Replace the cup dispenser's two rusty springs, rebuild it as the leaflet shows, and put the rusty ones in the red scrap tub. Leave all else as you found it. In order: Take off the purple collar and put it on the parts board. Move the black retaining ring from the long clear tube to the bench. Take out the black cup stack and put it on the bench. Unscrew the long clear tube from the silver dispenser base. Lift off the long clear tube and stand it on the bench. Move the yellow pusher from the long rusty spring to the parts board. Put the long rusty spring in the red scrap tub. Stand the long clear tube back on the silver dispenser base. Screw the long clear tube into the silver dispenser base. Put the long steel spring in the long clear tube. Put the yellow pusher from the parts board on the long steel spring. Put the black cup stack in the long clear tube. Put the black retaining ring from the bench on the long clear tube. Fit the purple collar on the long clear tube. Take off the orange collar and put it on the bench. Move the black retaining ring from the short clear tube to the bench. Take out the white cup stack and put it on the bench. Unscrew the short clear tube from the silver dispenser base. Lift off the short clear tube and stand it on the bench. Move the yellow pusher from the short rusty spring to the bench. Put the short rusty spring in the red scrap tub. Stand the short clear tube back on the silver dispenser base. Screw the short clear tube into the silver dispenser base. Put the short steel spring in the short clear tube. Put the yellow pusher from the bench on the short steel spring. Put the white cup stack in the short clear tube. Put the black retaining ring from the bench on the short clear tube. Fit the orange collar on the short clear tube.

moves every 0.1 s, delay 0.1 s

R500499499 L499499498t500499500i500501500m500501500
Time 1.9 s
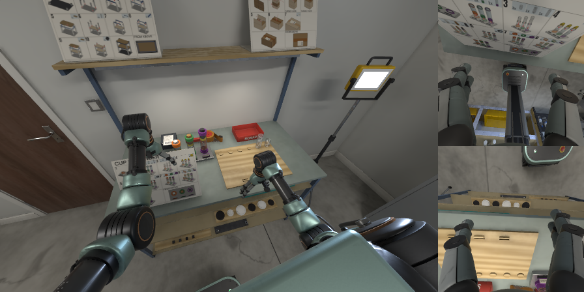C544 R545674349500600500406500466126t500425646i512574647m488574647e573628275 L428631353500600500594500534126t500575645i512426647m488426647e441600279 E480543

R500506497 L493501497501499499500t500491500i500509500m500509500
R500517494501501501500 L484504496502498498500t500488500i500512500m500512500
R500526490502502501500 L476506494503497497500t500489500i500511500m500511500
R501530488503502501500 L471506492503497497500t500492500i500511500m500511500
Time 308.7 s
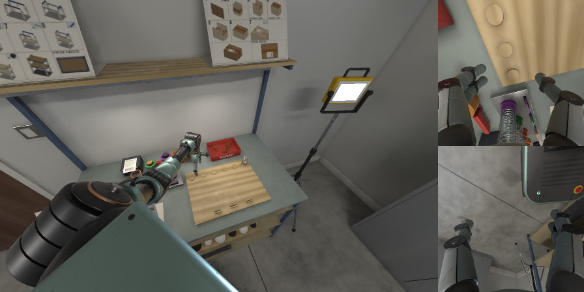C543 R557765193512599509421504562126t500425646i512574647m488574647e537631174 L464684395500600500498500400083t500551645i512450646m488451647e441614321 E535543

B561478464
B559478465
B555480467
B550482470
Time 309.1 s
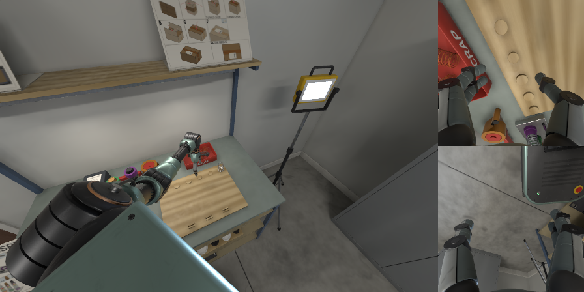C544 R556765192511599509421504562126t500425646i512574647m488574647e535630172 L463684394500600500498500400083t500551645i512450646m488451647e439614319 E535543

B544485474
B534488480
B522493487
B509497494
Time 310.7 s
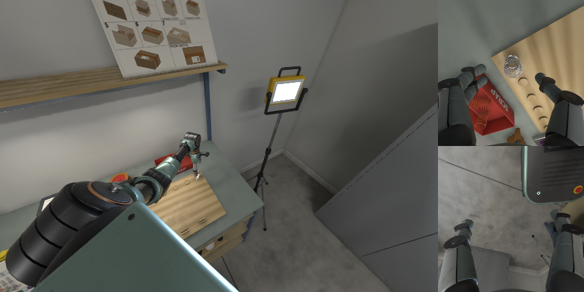C544 R556765193512599509421504562126t500425646i512574647m488574647e535630173 L463684395500600500498500400083t500551645i512450646m488451647e440614320 E535543

L497517494i500512500m500512500
L497519494t500498500i500503500m500503500
L497517496t500490498i500509499m500509499
L499512498t500498500i500502500m500502500
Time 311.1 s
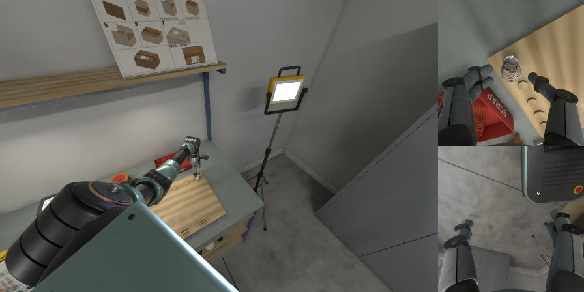C544 R556765193512599509421504562126t500425646i512574647m488574647e535630173 L462691393500600500498500400060t500538645i512462646m488462647e440615319 E535543

L501506499t500489498i500509499m500509499
Lt500503501i500499501m500499501
hold
hold
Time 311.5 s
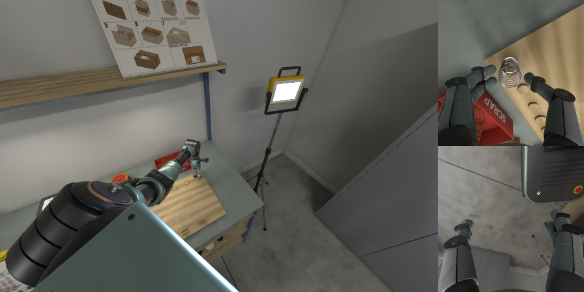C544 R556765193512599509421504562126t500425646i512574647m488574647e535630173 L462695393500600500498500400046t500531644i512467646m488468646e441615319 E535543

Lt500495500i500505500m500505500
Lt500488500i500512500m500512500
Lt500488500i500513500m500513500
Lt500488500i500513500m500512500
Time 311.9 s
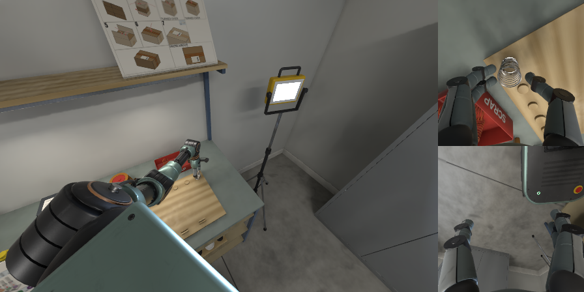C544 R556765193512599509421504562126t500425646i512574647m488574647e535630173 L462695393500600500498500400044t500531646i512470647m488470647e441615319 E535543

Lt500497499i500503499m500503499
Lt500491496i500505497m500506497
Lt500486494i500509496m500510496
Li500510497
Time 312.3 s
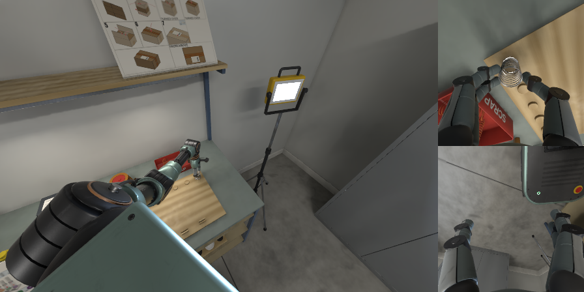C544 R556765193512599509421504562126t500425646i512574647m488574647e535630173 L462695393500600500498500400034t500526646i512475647m488475647e441615319 E535543

Lt500486496i500511497m500511497
hold
hold
L500491499
L500482499
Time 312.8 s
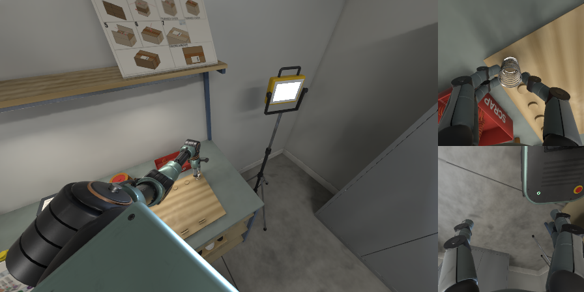C544 R556765193512599509421504562126t500425646i512574647m488574647e535630173 L462695393500600500498500400033t500525645i512475646m488475647e441615319 E535543

L499471496501504500500
L500463491502509499500
L500458484503517499500
L501455477504525499500
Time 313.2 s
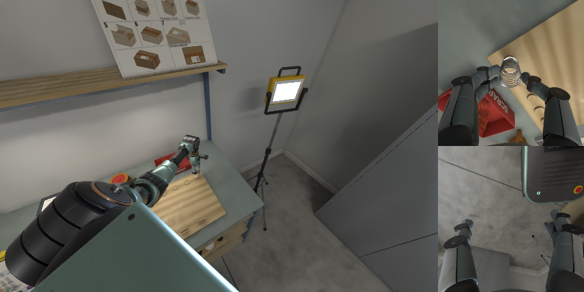C544 R556765193512599509421504562126t500425646i512574647m488574647e535630173 L462684392500600502492502400033t500525645i512475646m488475647e434616316 E535543

L502459473504527499500
L502467474503524500500
L502476479502518500500
L502485486501511500500
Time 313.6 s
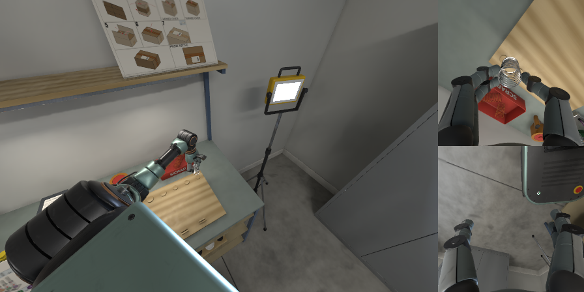C544 R556765193512599509421504562126t500425646i512574647m488574647e535630173 L462668382502600507458508410033t500525645i512475646m488475647e420615310 E535543

L501493493
hold
hold
hold
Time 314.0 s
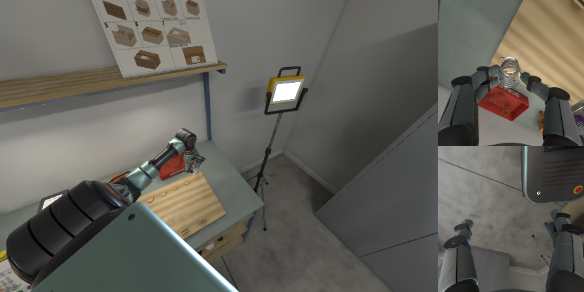C544 R556765193512599509421504562126t500425646i512574647m488574647e535630173 L463664378503600508449509414033t500525645i512475646m488475647e415613309 E535543

hold
B498501500
B491504501
B480509502
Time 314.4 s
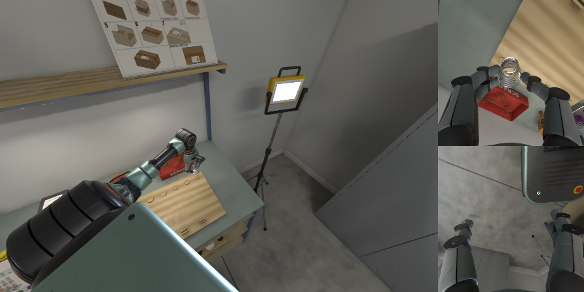C544 R556765193511599509421504562126t500425646i512574647m488574647e535630173 L462664378503600508450508414033t500525645i512475646m488475647e415613309 E535543

B468515503
B459519503
B451522504
L497499498500501499500 B444525505
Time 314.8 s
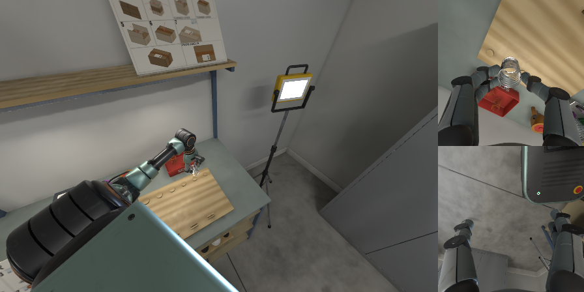C544 R555765192511599509421504562126t500425646i512574647m488574647e536630174 L462664378503600508450508414033t500525645i512475646m488475647e416613310 E535543

B440527505
B441527505
B441527505
L502499500 B443526505
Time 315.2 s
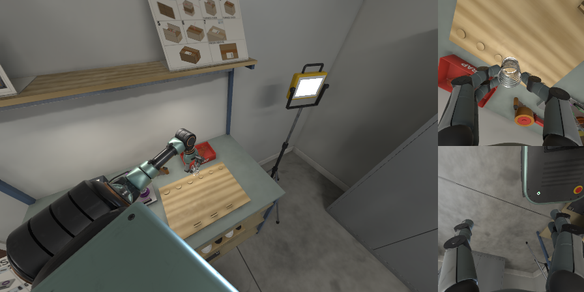C544 R556765193512599509421504562126t500425646i512574647m488574647e538630175 L463664379504600508449509414033t500525645i512475646m488475647e418613311 E535543

B449524504
B458520504
B466515503
B477510502
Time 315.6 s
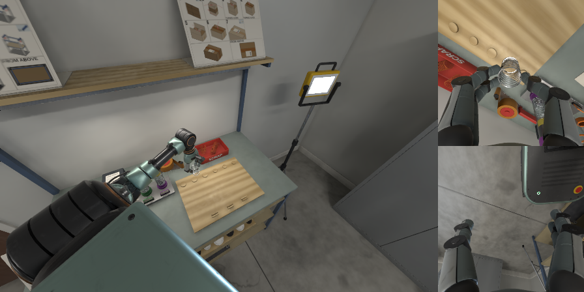C543 R557765193512599509421504562126t500425646i512574647m488574647e539631175 L463664379504600508449509414033t500525645i512475646m488475647e419613311 E535543

B488505501
B494503501
B490505501
B479511502
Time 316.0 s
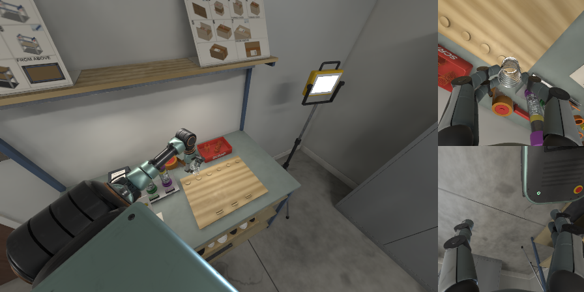C544 R556765193512599509421504562126t500425646i512574647m488574647e535630174 L463664378504600508449509414033t500525645i512475646m488475647e415613310 E535543

B467517503
B458522504
B450527505
B445529505
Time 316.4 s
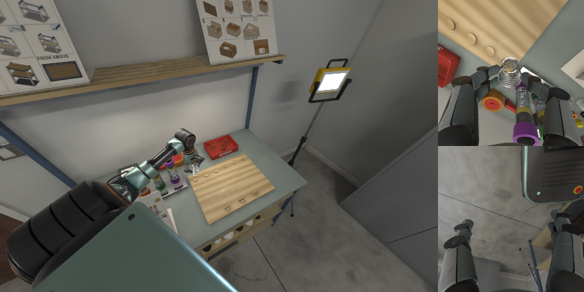C544 R555765192511599509421503562126t500425646i512574647m488574647e536630173 L462664377503600508449508414033t500525645i512475646m488475647e415612310 E535543

B442530506
B441530506
B442530506
B447527505
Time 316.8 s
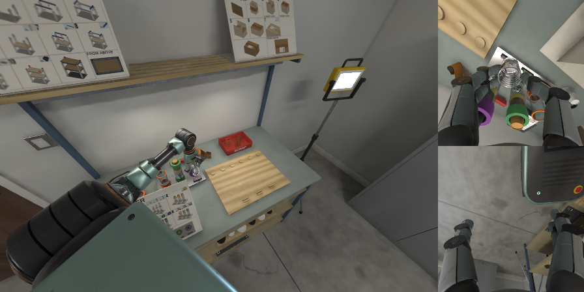C544 R556765193512599509421504562126t500425646i512574647m488574647e538630174 L463664378504600507449508414033t500525645i512475646m488475647e418613311 E535543

B451525505
B459521504
B468517503
B479511502
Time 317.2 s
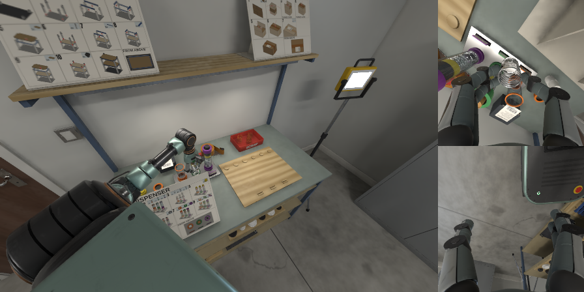C543 R557765193512599509421504562126t500425646i512574647m488574647e539631175 L464664379504600508449509415033t500525645i512475646m488475647e419613311 E535543

B489506501
hold
hold
hold
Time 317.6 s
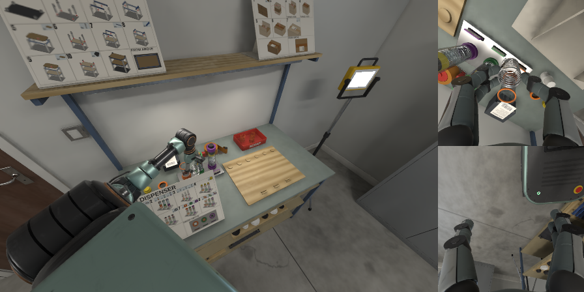C544 R557765193512599509421504562126t500425646i512574647m488574647e536631174 L463664378504600508449509414033t500525645i512475646m488475647e416613310 E535543

hold
hold
hold
hold
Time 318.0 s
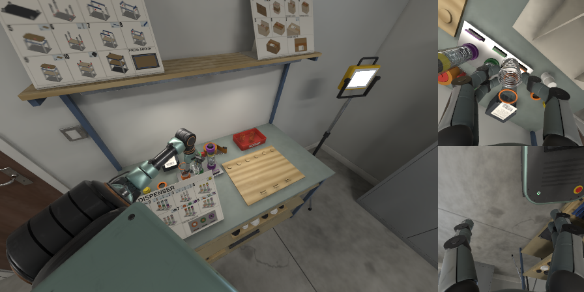C544 R556765193512599509421504562126t500425646i512574647m488574647e535630173 L463664378504600508449508414033t500525645i512475646m488475647e415613309 E535543

hold
R501500500
hold
L499497500499499500500
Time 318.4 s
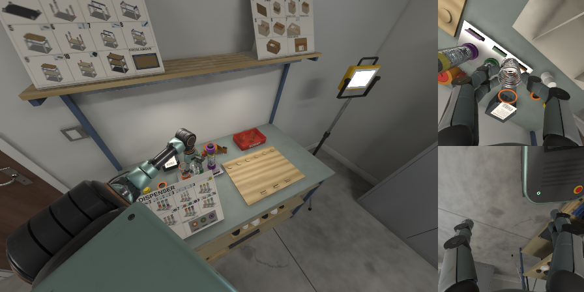C544 R556765193512599509421504562126t500425646i512574647m488574647e535630173 L463664378504600508449508414033t500525645i512475646m488475647e415613309 E535543

L497493503497495500500
L494488509494489500500
L488480518490482501500
L480475526487478503500
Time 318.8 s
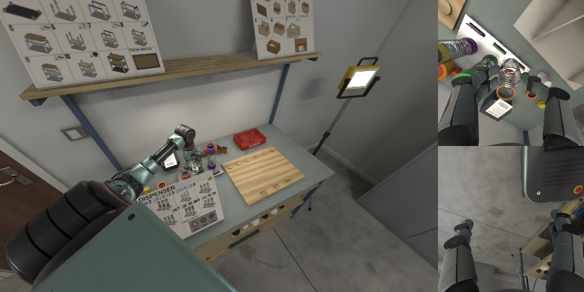C544 R556765193512599509421504562126t500425646i512574647m488574647e535630173 L461660381503600501459502409033t500525645i512475646m488475647e417612313 E535543

L471476529486476504500
L466482527487476505500
L467497519491482504500
L473509511495489503500
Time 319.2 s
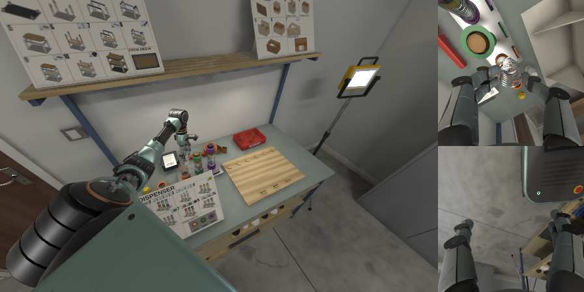C544 R556765193512599509421504562126t500425646i512574647m488574647e535630173 L448652392501598482492482402033t500525645i512475646m488475647e425603325 E535543

L484514504498495502500
L494512500
hold
L500501499
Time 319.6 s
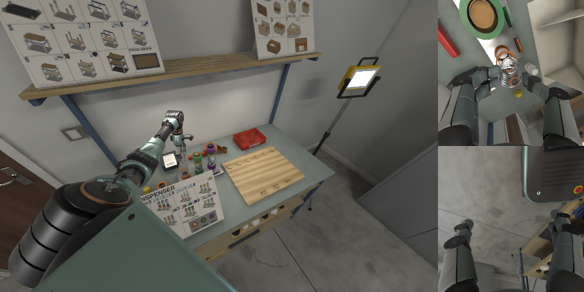C544 R556765193512599509421504562126t500425646i512574647m488574647e535630173 L443658395500598478499478402033t500525645i512475646m488475647e429601329 E535543

hold
hold
L500501499500500500500
L500504499499500500500
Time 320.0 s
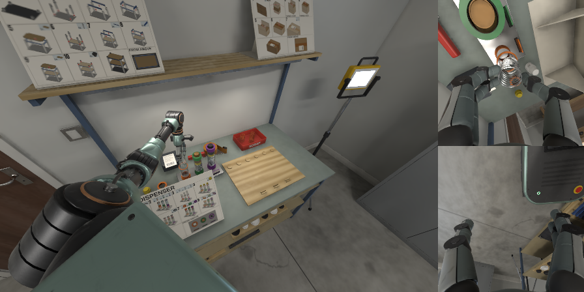C544 R556765193512599509421504562126t500425646i512574647m488574647e535630173 L442658395500598479499479402033t500525645i512475646m488475647e429601329 E535543

L501505499
L501504500499500500500
L501501502
L500499503501500500500
